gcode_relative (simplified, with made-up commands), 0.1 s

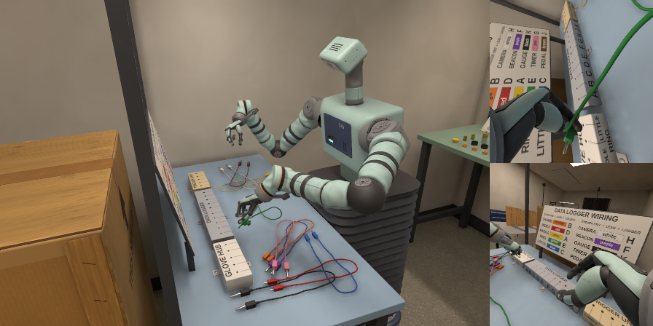R 437 -245 1058, 0 64 -77, 95 25 21, 14, tips 13 21 104, 13 58 105, 5 37 63. L 533 151 921, 40 32 -86, -62 79 0, 0, tips 8 -52 95, 17 -22 93, 5 -40 53. Base. Camera 763 1023 1535, -25 -88 -40, -95 29 -5

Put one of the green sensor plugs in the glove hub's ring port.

T1 G91 G1 X0.0 Y0.0 Z0.0 A0.0 B0.0 C0.0 S14.3
T2 G91 G1 X-9.4 Y-12.8 Z-5.0 A-2.0 B2.3 C0.0 S0.0
T2 M100 (thumb) 0.0 -2.8 -1.8
T2 M100 (index) -0.1 1.8 -1.6
